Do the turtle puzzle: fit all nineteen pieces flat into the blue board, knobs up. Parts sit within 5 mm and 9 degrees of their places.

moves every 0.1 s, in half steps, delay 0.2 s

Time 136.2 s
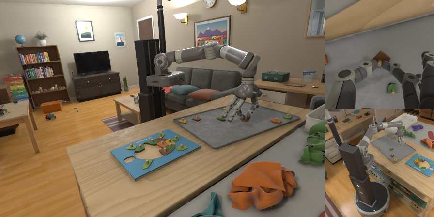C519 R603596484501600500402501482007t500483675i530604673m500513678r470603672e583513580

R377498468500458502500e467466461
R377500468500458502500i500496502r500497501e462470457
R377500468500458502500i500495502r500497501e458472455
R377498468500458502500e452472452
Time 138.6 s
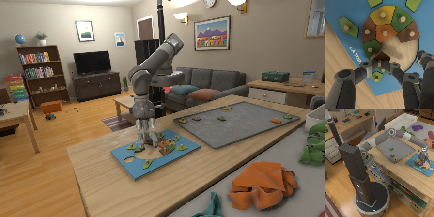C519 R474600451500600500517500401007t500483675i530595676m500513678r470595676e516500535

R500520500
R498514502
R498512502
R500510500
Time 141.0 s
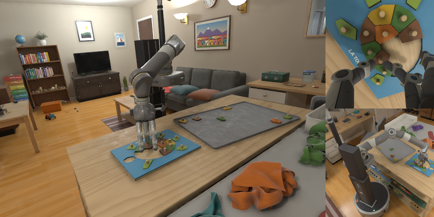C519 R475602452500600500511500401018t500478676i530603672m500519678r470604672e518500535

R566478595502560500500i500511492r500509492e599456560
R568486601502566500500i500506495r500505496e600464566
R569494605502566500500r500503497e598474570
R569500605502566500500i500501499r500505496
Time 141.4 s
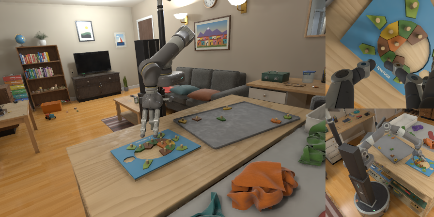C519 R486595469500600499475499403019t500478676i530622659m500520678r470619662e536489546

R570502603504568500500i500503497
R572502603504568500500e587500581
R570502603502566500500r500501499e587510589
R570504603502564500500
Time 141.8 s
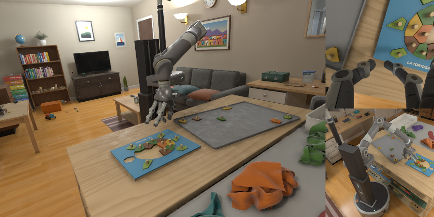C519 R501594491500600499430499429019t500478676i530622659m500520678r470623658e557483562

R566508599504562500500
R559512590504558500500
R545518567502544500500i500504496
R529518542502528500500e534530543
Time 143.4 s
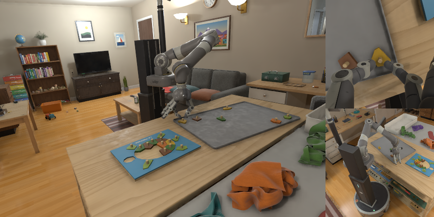C519 R524606523500600500400500495019t500478676i530622659m500520678r470624657e583495591

R500508500i500503497m500495500
R500504500t500504500m500495500
Rt500504500m500495500
Rt500504500m500499500
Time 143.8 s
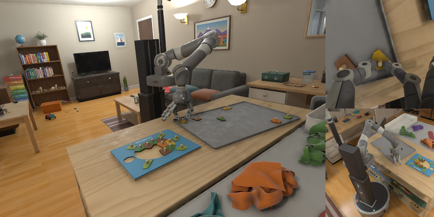C519 R524609523500600500400500495012t500481676i530621660m500516678r470624657e583498589

Rt500501500m500498499
Rt500503499i500502498m500493497r500498502
R500500500t500506497i500499501m500487495r500493506
R500488500t500508496i500495504m500484493
R498474498500498500500i500493506m500486494r500492506
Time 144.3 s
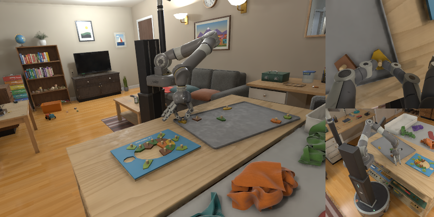C519 R524609523500600500400500495008t500483676i530620661m500515678r470624658e583498589

R493460491500488500500t500509496i500492506m500486494r500492506
R488456479500476500500t500509497i500493505r500492506
R481460461500458500500r500492505e470464470
R474470446502442500500i500499501r500492505e460466453
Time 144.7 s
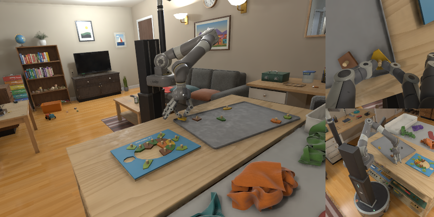C519 R523603521500600500401500488007t500483675i530611668m500513678r470613666e582494590

R469480436502432500500r500492505
R467488432500428500500r500492505
R467494432498428500500
R467498434498428500500e445484444
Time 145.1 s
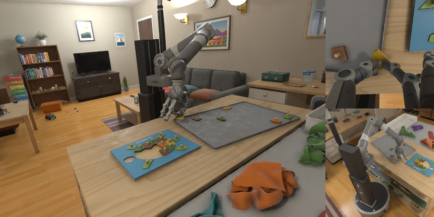C519 R517597509500600501416501445007t500483675i530608670m500513678r470604672e573485581

R467498434500428500500e446490446
R467498432500426500500e444492446
R467498432498426500500e442494450
R467500434498428500500e440496453
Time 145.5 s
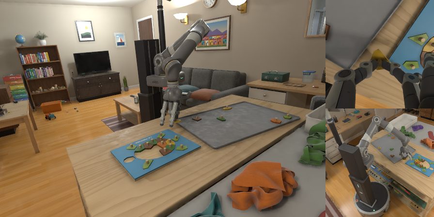C519 R510596494500600501459501409007t500483675i530608670m500513678r470599675e560481567

R467500434498428500500e440500453
R467500432498428500500e440504455
R467500432498428500500e438510457
R467498434498428500500e439514459
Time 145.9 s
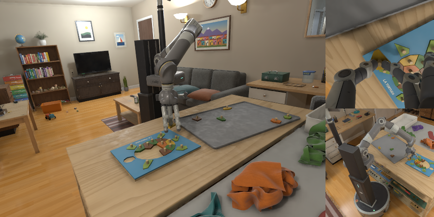C519 R502596479500600501515501401007t500483675i530608670m500513678r470599675e547481556

R467498434500426500500e437516459
R467500434500426498500e437522461
R465502433498428498500
R467504434498428500500
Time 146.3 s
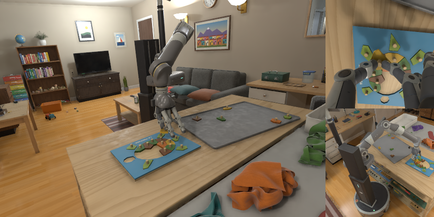C519 R495596464500600501566501425007t500483675i530608670m500513678r470599675e532484546

R469506436498432500500
R471512442498438498500
R479516458498454498500
R486516473498470500500
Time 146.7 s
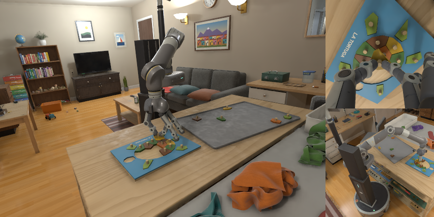C519 R488597450500600501595501470007t500483675i530608670m500513678r470599675e518492538

R495510486498484500500
hold
hold
hold
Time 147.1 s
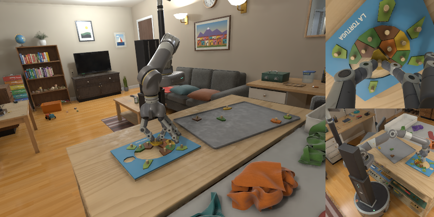C519 R485600444500600501600500490007t500483675i530608670m500513678r470599675e510499534

R502512500
R502526500500498500500
R502528500
R502522500
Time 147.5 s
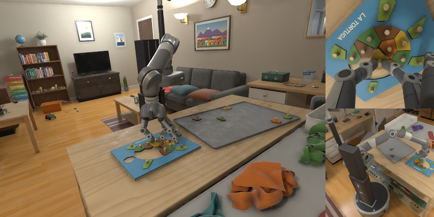C519 R485602445500600500600500490007t500483675i530608670m500513678r470599675e510499534

R500514500498500500500
R498512500
R500510500
R500508500
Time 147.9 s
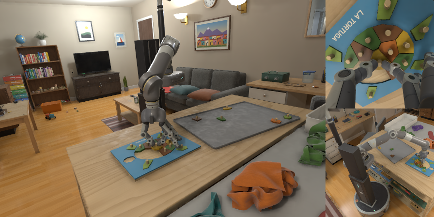C519 R485607444500600500600500491007t500483675i530608670m500513678r470599675e510502533

R500504500
hold
hold
hold
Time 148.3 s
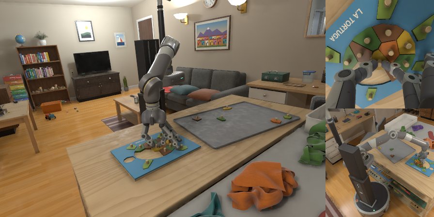C519 R485608444500600500600500491007t500483675i530608670m500513678r470599675e510503533

hold
R498500502
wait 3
Rt500505499m500493498
Rt500499500m500499500
Rt500498500m500501500
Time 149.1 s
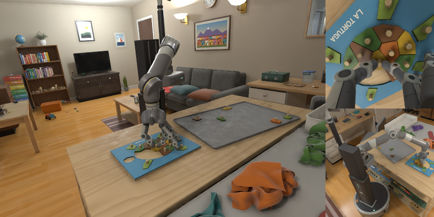C519 R485608445500600500600500491007t500483675i530608670m500513678r470599675e510502533

Rt500498500m500502500
Rm500501499
Rt500499500
R500492500t500496500m500503500
R500474500e506490504
R510458505500498500500t500498500i500504497m500503500r500506497
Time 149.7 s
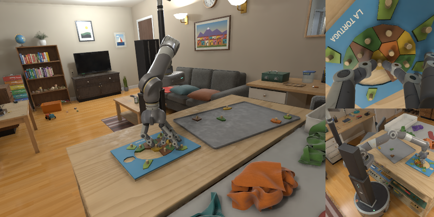C519 R485608445500600500600500491012t500481676i530608670m500516678r470599675e510502533

R529452512500494500500t500499500i500509493m500502500r500514491
R556454518500490500500i500509493r500517488
R586462527498484500500i500511491r500515489
R609472535498480500500i500509493m500501500r500512490
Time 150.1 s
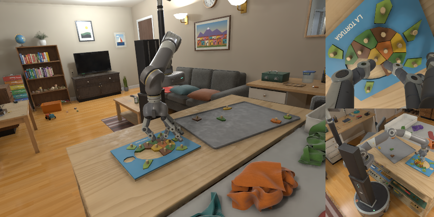C519 R489599446500600499600500494018t500478676i530614666m500519678r470608670e513497535

R622480540498478500500r500508493e570454543
R624490540498478500500i500503497r500505496e570464543
R624498540498478500500r500503498e561470541
R624500540498476500500i500501499e553474540
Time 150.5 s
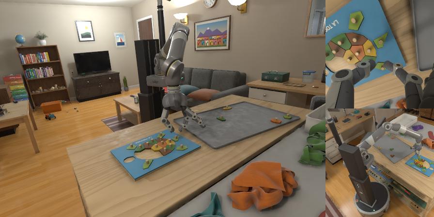C519 R514594454501600497600500510019t500478676i530624658m500520678r470622658e526485544

R622500540496476498500e551478540
R622500540496478498500
R624498540498478498500
R624498540498476498500
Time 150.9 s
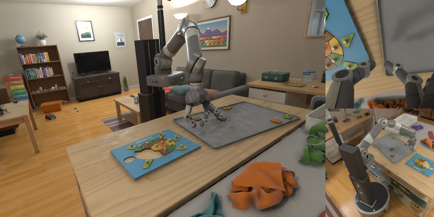C519 R541594463502600494596500527019t500478676i530625657m500520678r470625657e539479553

R624500540498476498500
R622500540498478498500e545502533
R624500540498478498500e545506533
R624500540496476498500e543510531
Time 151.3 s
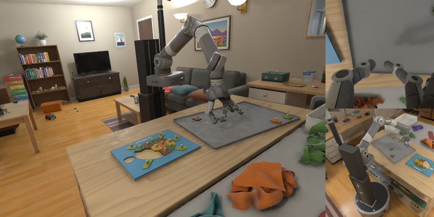C519 R568594472504600493590500544019t500478676i530625657m500520678r470625657e549476561

R622500540496476496500e538512527
R622500540498476496500
R622500540498478496500
R624500540498478496500
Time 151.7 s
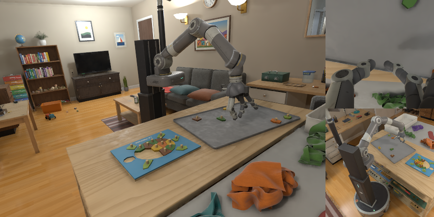C519 R596593481507599491580500560019t500478676i530625657m500520678r470625657e558478568

R624500540498476496500
R624502540498476496500
R621504538498478496500e541550515
R619506539498478496500
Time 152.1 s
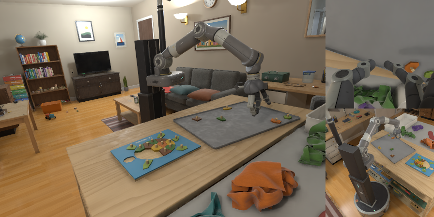C519 R624594490510599491568499573019t500478676i530625657m500520678r470625657e566484572

R613508537498478496500
R593512529498482496500
R564518521498488496500
R537516511498494496500
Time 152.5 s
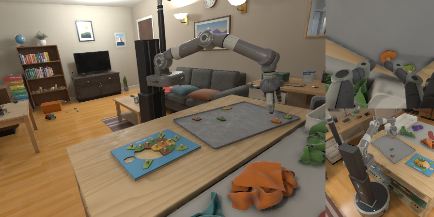C519 R649595498513599492555500583019t500478676i530625657m500520678r470625657e575498573

R514506503500498498500
hold
R498500498
hold
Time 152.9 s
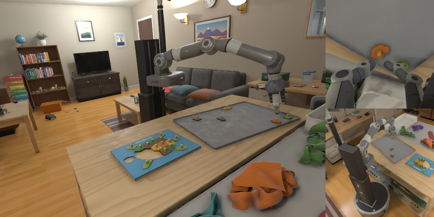C519 R657597500515599492552500586019t500478676i530625657m500520678r470625657e577506573

hold
hold
R500500498
hold
R500500498
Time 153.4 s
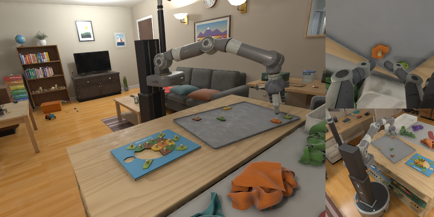C519 R656598500515599492552499586019t500478676i530625657m500520678r470625657e577506573

hold
hold
R500522502
R500544502
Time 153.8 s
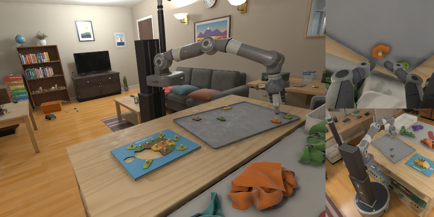C519 R656598500515599492552499586019t500478676i530625657m500520678r470625657e577506573

R500546500500498500500
R500534500
R498522500t500503499i500498502m500495498r500499501
R500516500t500503500i500500499m500497500r500500499
